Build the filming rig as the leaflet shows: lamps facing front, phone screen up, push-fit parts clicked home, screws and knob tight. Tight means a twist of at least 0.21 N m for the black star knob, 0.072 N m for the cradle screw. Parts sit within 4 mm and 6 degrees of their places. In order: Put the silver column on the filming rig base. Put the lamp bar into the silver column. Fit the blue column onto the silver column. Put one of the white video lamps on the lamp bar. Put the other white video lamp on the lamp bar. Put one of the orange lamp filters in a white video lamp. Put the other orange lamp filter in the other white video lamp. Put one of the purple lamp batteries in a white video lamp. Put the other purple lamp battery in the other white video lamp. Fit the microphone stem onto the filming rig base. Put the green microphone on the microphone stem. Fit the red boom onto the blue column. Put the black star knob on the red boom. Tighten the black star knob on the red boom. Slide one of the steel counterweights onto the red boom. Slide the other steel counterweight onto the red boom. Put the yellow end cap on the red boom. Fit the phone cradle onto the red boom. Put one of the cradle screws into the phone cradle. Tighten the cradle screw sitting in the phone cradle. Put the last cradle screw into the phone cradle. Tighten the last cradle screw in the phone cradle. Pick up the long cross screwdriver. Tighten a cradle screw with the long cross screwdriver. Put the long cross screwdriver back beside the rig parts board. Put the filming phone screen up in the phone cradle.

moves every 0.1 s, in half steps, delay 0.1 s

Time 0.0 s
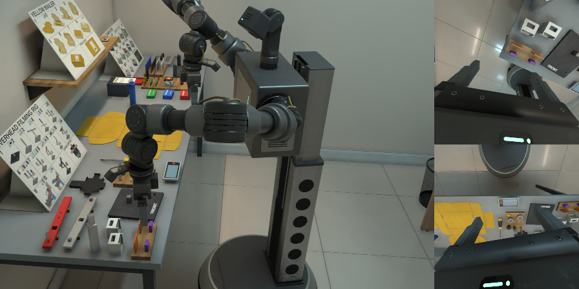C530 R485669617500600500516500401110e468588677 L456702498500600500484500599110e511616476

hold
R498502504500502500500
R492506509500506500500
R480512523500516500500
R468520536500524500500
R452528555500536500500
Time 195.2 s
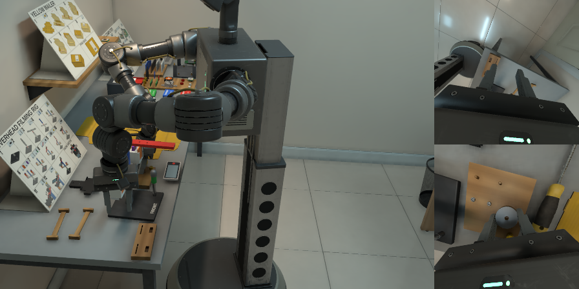C530 R432743613476597490461500592042e408641651 L442688481500600500402500480042e495603457

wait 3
R501492502
R504480502
R504456499500496500500
R503436495500492500500
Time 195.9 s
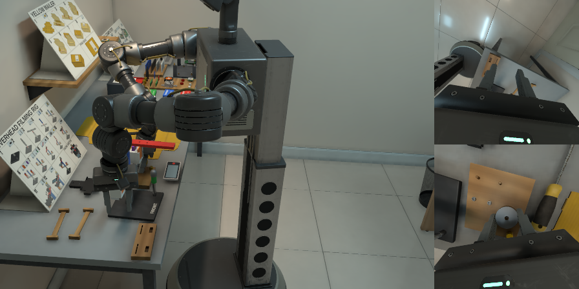C530 R433740613476597490460500592042e408638650 L442688481500600500402500480042e495603457

R498410491500486500500
R498392489500482500500
R494376481500480500500
R492372473500482500500e515372511
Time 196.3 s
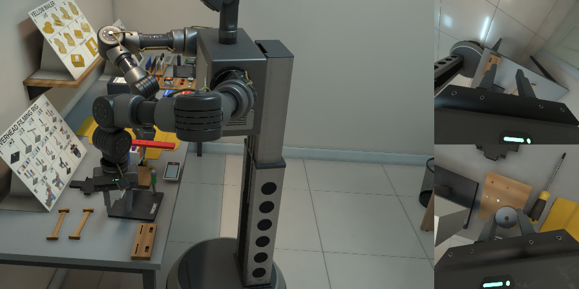C530 R432720611477597487450500587042e408620651 L442688481500600500402500480042e495603457

R487374461500486500500e523374509
R485374452
R481376445
R479382439
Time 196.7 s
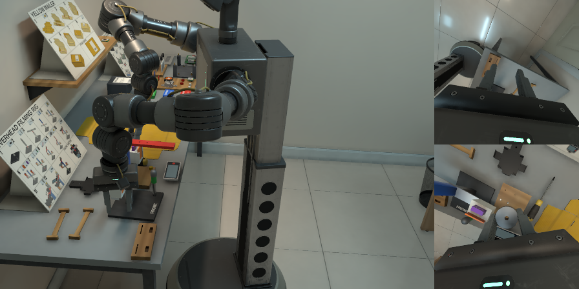C530 R430696602478597486445500584042e413597652 L442688481500600500402500480042e495603457

R475386432
R474392424
R473402417500496500500e539442474
R473414415500492500500e538454464
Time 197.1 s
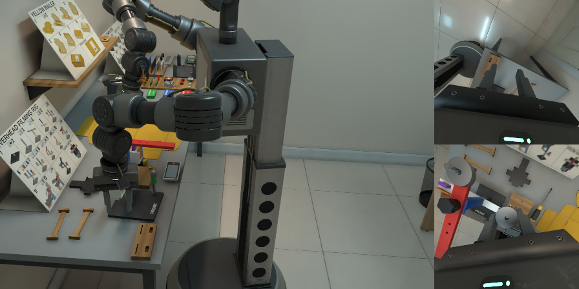C530 R425675588479597486445500583042e420583650 L442688481500600500402500480042e495603457

R474432419498490501500e532468461
R478452429498490501500e525482462
R484474448498492501500
R488490465
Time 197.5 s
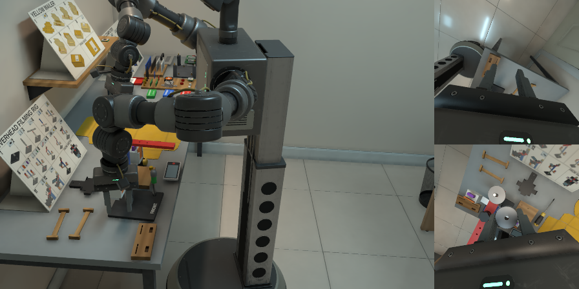C530 R420665574479597485439500579042e426579643 L442688481500600500402500480042e495603457

R493502482500498500500
R496508493
hold
hold
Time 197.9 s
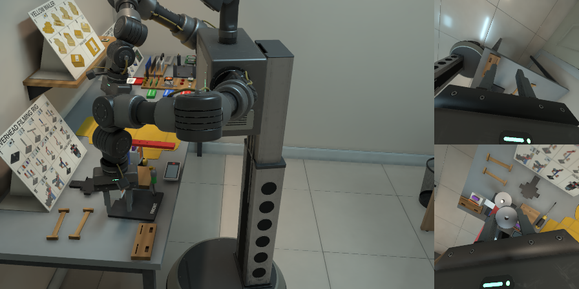C530 R419666571480597485439500579042e426580640 L442688481500600500402500480042e495603457

R501498502
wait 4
R495500494
R488502486
R479506476
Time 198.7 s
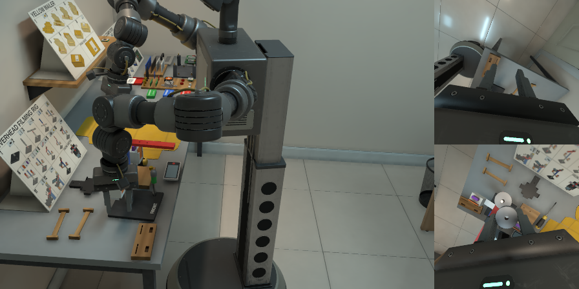C530 R419666571480597485439500579042e426580639 L442688481500600500402500480042e495603457

R474508470498500501500
R478510474
R486512483
R495510494
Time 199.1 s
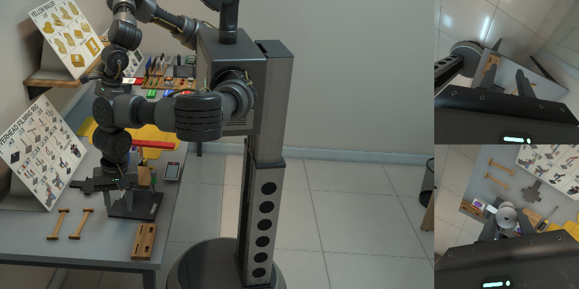C530 R414668566479597484439500579042e426583636 L442688481500600500402500480042e495603457

R500510500
R501508502
R501506502
hold
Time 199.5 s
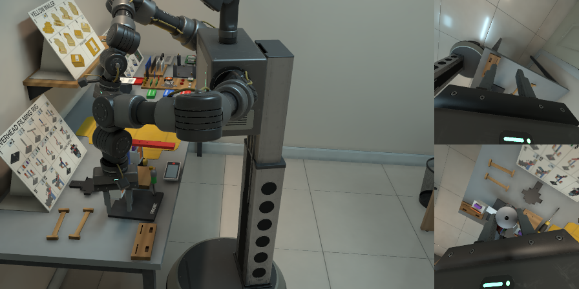C530 R414670565479596484439500579042e425584635 L442688481500600500402500480042e495603457

hold
hold
R501500502
hold
R500502500
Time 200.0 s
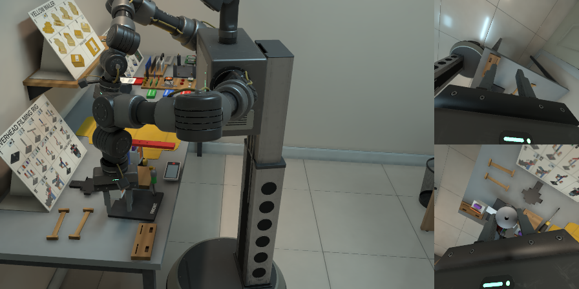C530 R414670565479596484439500579042e425584635 L442688481500600500402500480042e495603457

R500508500
R500516500
R501524502
R501522502
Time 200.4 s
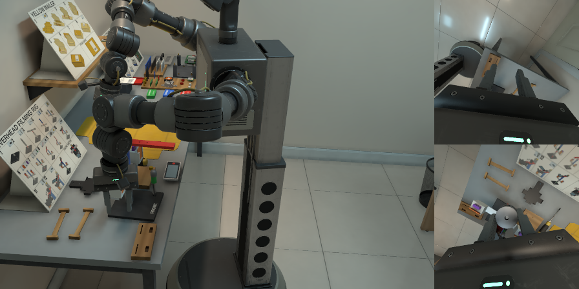C530 R414673565479596484439500579042e424586635 L442688481500600500402500480042e495603457

R501518502
hold
R500502500
R500500500
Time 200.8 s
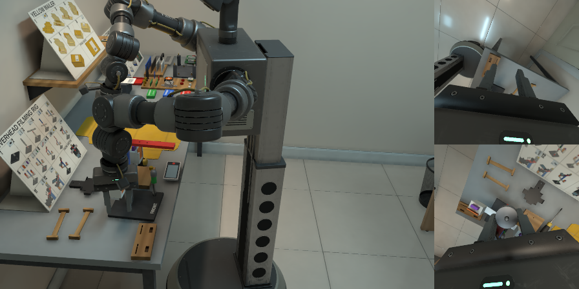C530 R414676565479597484439500579042e424588634 L442688481500600500402500480042e495603457

hold
hold
R500502500500500500515
hold
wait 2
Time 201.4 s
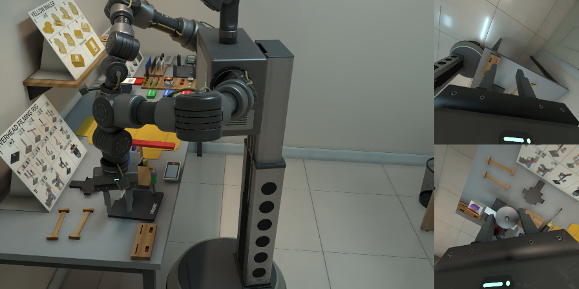C530 R414676565479597484439500579057e424588634 L442688481500600500402500480042e495603457

hold
hold
R501498502
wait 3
R501490502
R505480506
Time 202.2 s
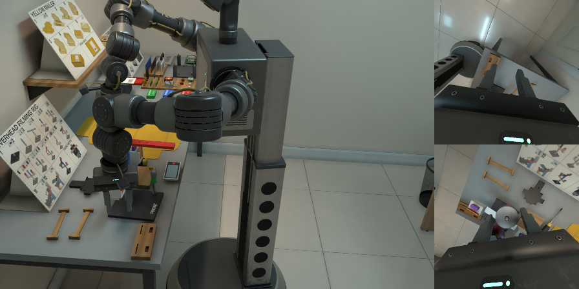C530 R414676565479597484439500579057e424588634 L442688481500600500402500480042e495603457

R510470515500494500500
R517472525500486500473
R524490540499474498500
R529518557499462498500
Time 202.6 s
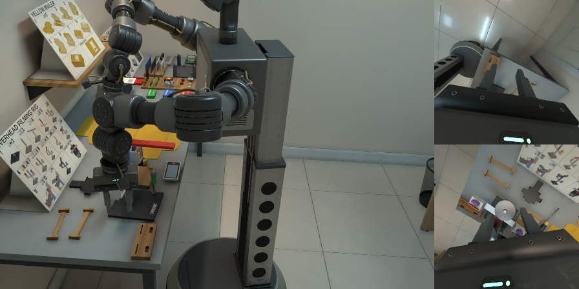C530 R417671570481596482432500573053e423584640 L442688481500600500402500480042e495603457

R534550576500460500500e467516569
R538572589500464500500e464528566
R543586595502474499500
R542592594502482499500
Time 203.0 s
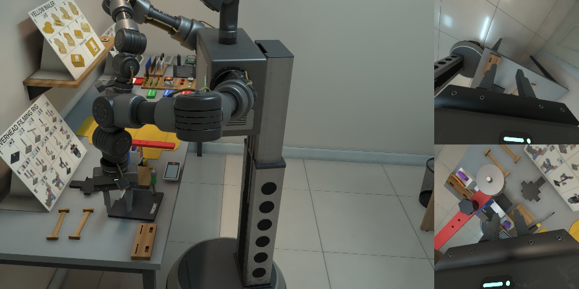C530 R424683586485596478417500555030e416589653 L442688481500600500402500480042e495603457

R543600589502486499500
R545606585500488500500
R544608578500488500500
R546612574500488500500e470600518
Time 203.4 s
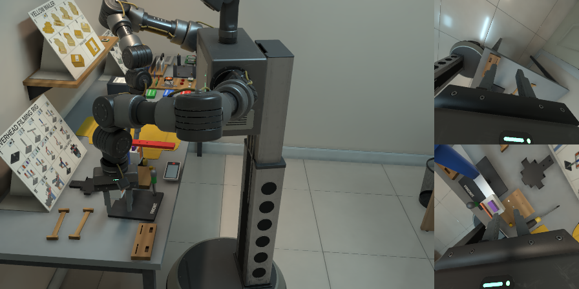C530 R433703602487596477412500548030e409604659 L442688481500600500402500480042e495603457

R546614566502488499500e476610513
R547614560500488500500e482620516
R542604554500490500500
R535588546500490500500
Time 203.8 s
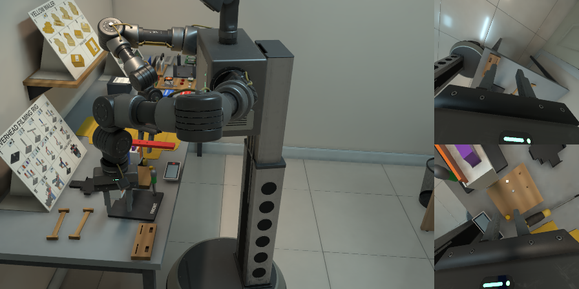C530 R441725614489596476409500541030e405627663 L442688481500600500402500480042e496603457

R525570531
R513552515500496500500
R503532503
R500516497
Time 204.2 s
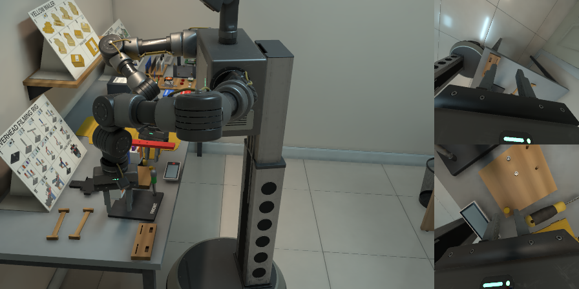C530 R445736618490597476407500537030e406640667 L442688481500600500402500480042e496603457

hold
hold
hold
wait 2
R499506498
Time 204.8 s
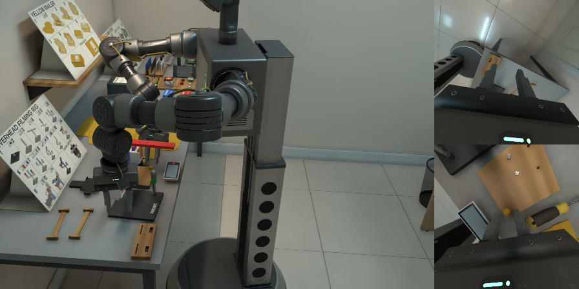C530 R445737618490597476407500537030e406641667 L442688481500600500402500480042e495603457

R497514497
R498524494
R496530493
R499528493
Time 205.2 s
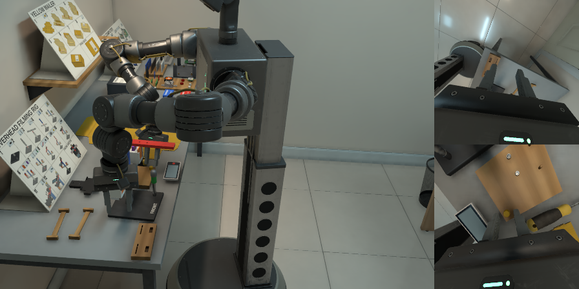C530 R444741617490597476407500537030e406645668 L442688481500600500402500480042e495603457

R499520496
R500510497
hold
hold
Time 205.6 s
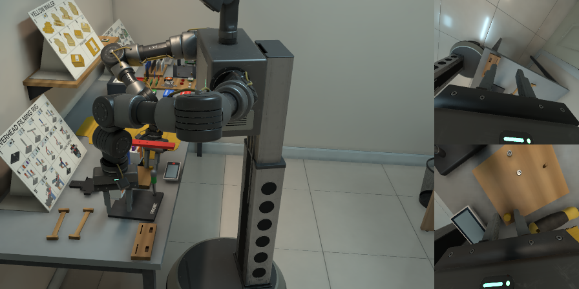C530 R444743616490597476407500537030e407648668 L442688481500600500402500480042e495603457

R500500500500500500470
hold
hold
hold
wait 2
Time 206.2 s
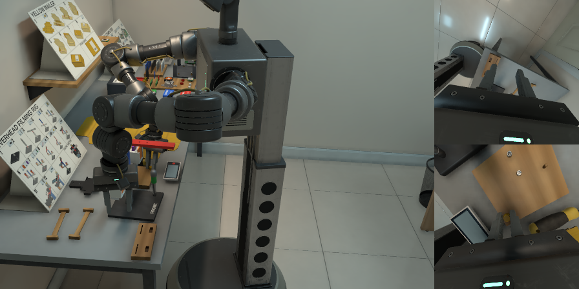C530 R444743616490597476407500537015e407648668 L442688481500600500402500480042e495603457

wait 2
R500490503
R500478503e496470490
R496456495e493446480
R491438487
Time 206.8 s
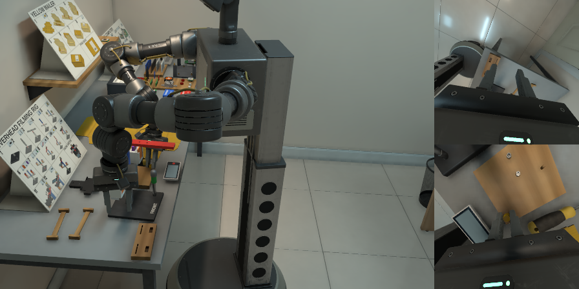C530 R444739616490596476407500537015e406643667 L442688481500600500402500480042e495603457

R484416472
R477398462
R471386454
R469382450
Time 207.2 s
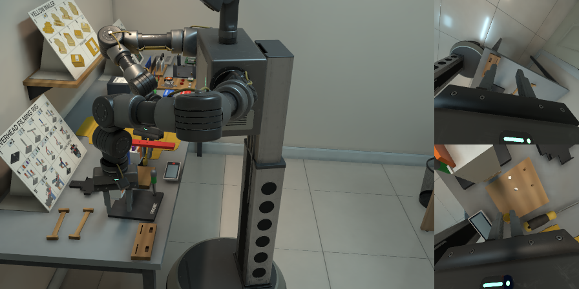C530 R439721609490597476407500537015e406623661 L442688481500600500402500480042e495603457

R467380447e522378486
R466382442e526382493
R465384438
R459386432
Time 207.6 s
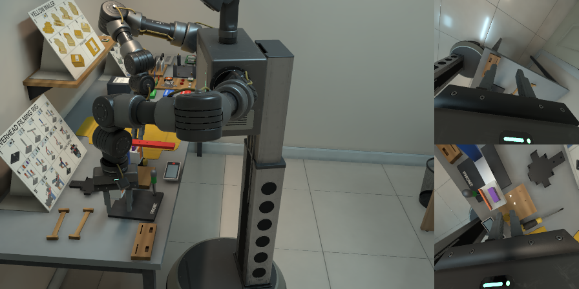C530 R433698599490597476407500538015e410600659 L442688481500600500402500480042e495603457

R457390426
R456396422
R453404419
R453412419
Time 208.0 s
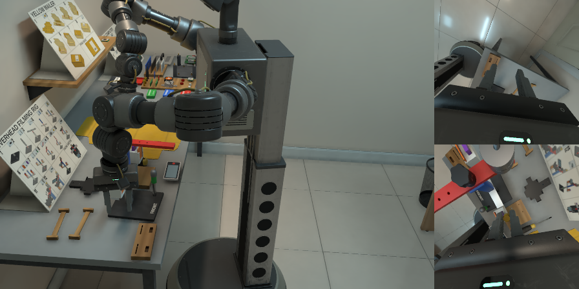C530 R424678584491597476407500537015e416588656 L442688481500600500402500480042e495603457

R458426428
R465442438e528470459
R475464453
R481480466
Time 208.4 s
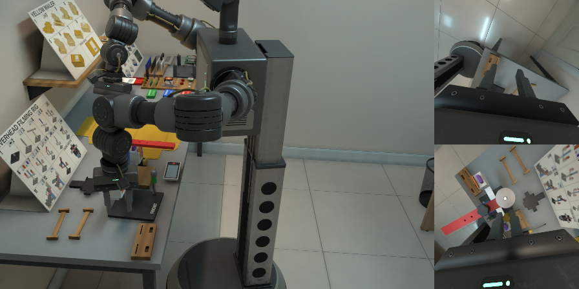C530 R417666571491597476407500537015e422582648 L442688481500600500402500480042e495603457

R490498482
R493506492
R497508500
hold
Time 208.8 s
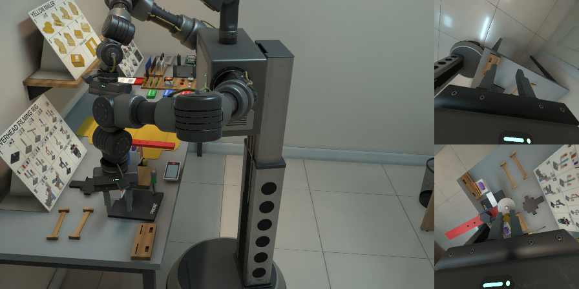C530 R416666569490597476407500537015e422582646 L442688481500600500402500480042e495603457

hold
hold
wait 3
R498504494
R495506488
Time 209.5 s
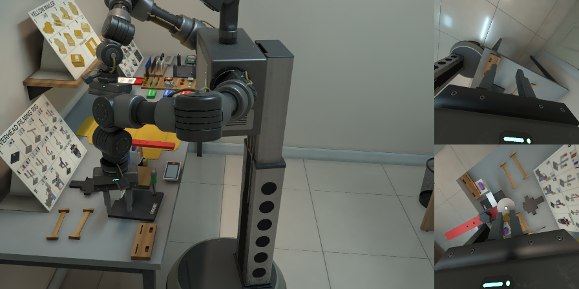C530 R416666569490597476407500537015e422583645 L442688481500600500402500480042e495603457

R493510482
R493510480
R494512484
R498512494
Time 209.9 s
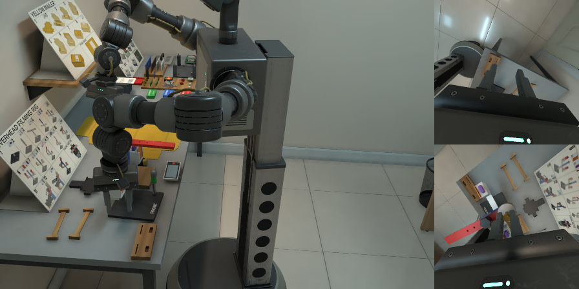C530 R414668565491597476407500537015e422585642 L442688481500600500402500480042e495603457

R500510500500500500500
R501510502
R500508500
R500506500
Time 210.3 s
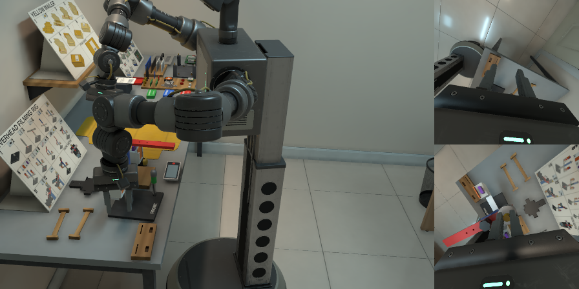C530 R414670565491597476407500537015e422586641 L442688481500600500402500480042e495603457

R500506500
hold
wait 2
R500504500
R500508500
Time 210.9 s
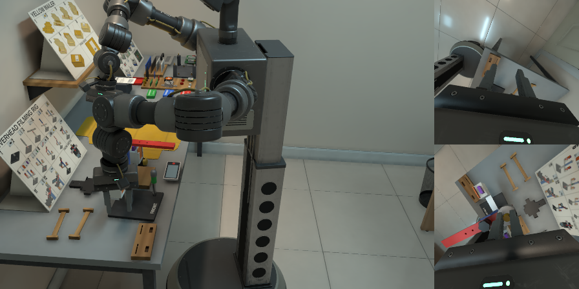C530 R414671565491597476407500537015e421586641 L442688481500600500402500480042e495603457

R500514500
R501516502
R501518502
R500520500502500499500
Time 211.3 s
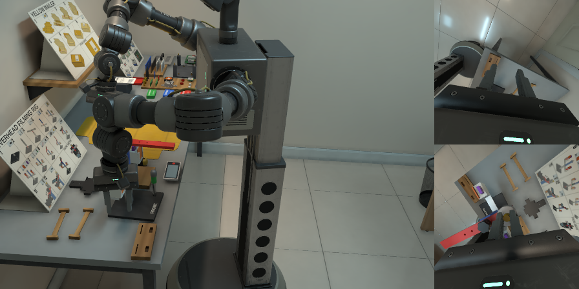C530 R414672565490596476407500538015e421587641 L442688481500600500402500480042e495603457

hold
hold
R501514502
R501508502
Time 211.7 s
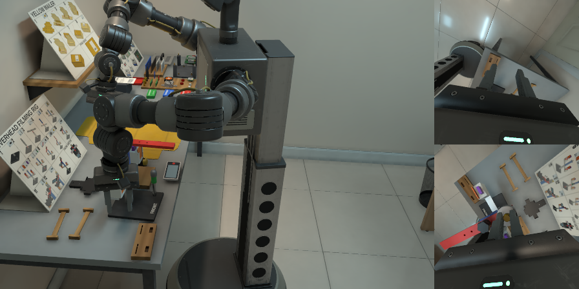C530 R414672565490596476407500538015e421587641 L442688481500600500402500480042e495603457

R500502500
R500498500
hold
hold
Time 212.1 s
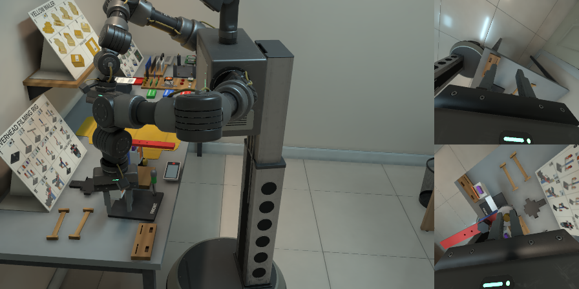C530 R414672565491597476407500538015e421587641 L442688481500600500402500480042e495603457

hold
R500500500500500500512
hold
R501502502
hold
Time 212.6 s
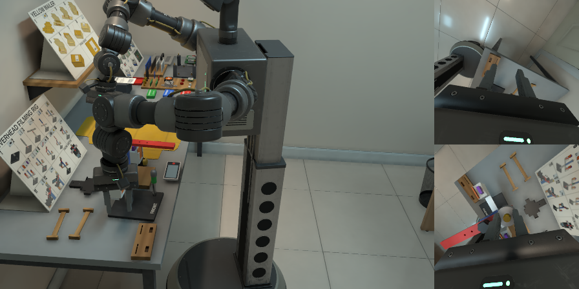C530 R414672565491597476407500538027e421587641 L442688481500600500402500480042e495603457

hold
hold
R501490502
R501478507
R496468517502506499500
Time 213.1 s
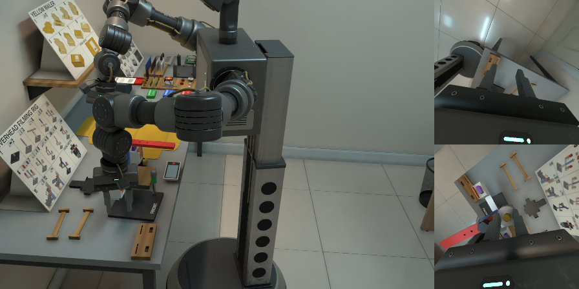C530 R414671565491597476407500538027e421586642 L442688481500600500402500480042e495603457

R485470529503514500525
R466484543506528498500
R447510554507542496500
R433546561509554492500
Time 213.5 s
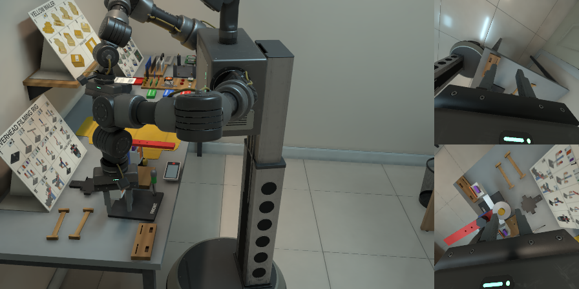C530 R410667571489597480413500549050e421584646 L442688481500600500402500480042e495603457

R432576559511562491500
R440604550511562491500
R449620539509560492500e470582484
R457630530506556492500e473590481
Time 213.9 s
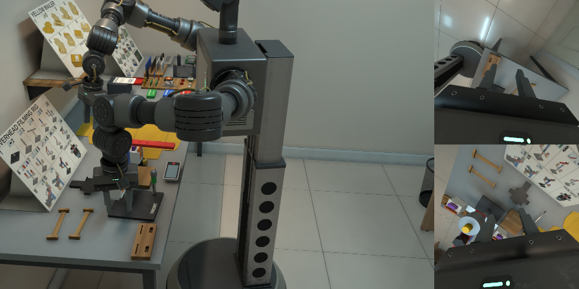C530 R398682582489599491439500579052e415597646 L442688481500600500402500480042e495603457

R456632525506552492500
R454632524503548492500
R453630525503548492500
R453630525502546493500
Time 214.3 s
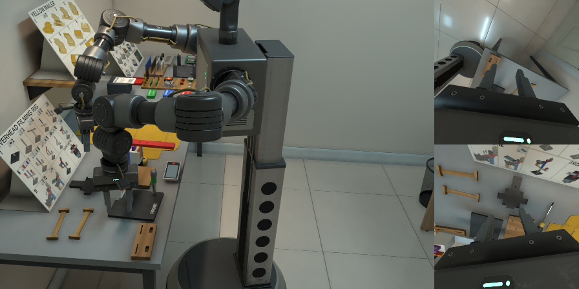C530 R389708587493600498470500595052e411617642 L442688481500600500402500480042e496603457

R456626522502544493500
R459614520499540493500
R466596516499532496500
R475574511500522497500
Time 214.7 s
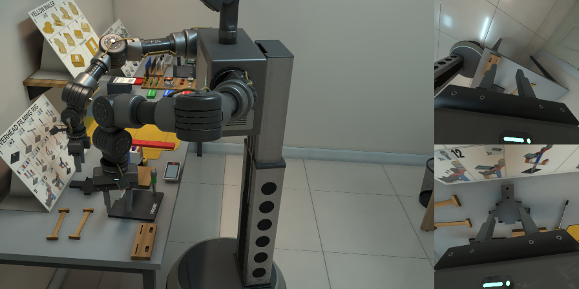C530 R381731591499600500498500600052e412636637 L442688481500600500402500480042e495603457

R487554506499512498500
R494530500
R497516500
R499506498
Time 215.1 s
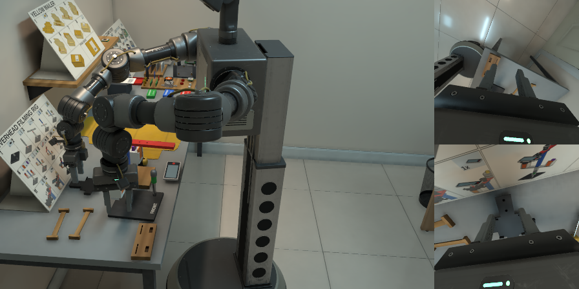C530 R378741592500600500506500600052e414643635 L442688481500600500402500480042e495603457

hold
hold
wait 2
R502506499
R502514499
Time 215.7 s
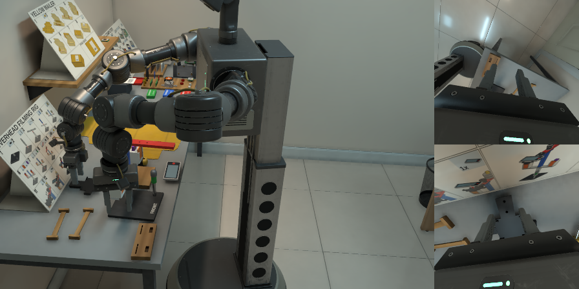C530 R378741592500600499506501600052e414643635 L442688481500600500402500480042e495603457

R503526500
R500532500
R500532500
R500522500
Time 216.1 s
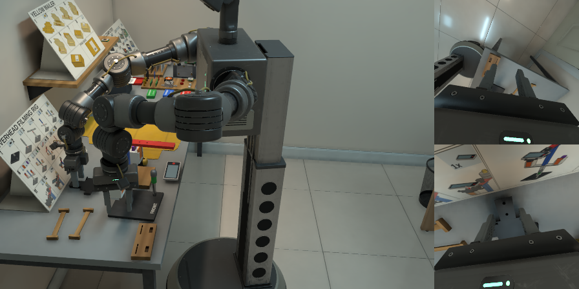C530 R378747592500600500506500600052e416648633 L442688481500600500402500480042e495603457

hold
R501504502
R500500500
R500500500500500500460
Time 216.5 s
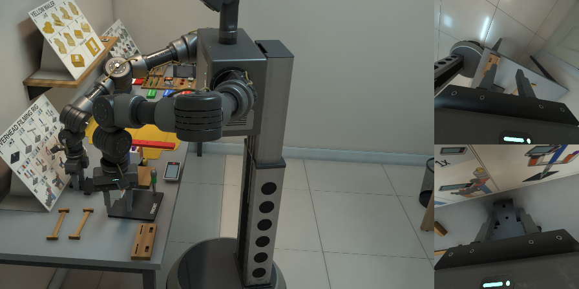C530 R378749592500600499506501600052e416649632 L442688481500600500402500480042e495603457

R500500500500500500460
R500500500500500500460
R500500500500500500460
R500500500500500500490
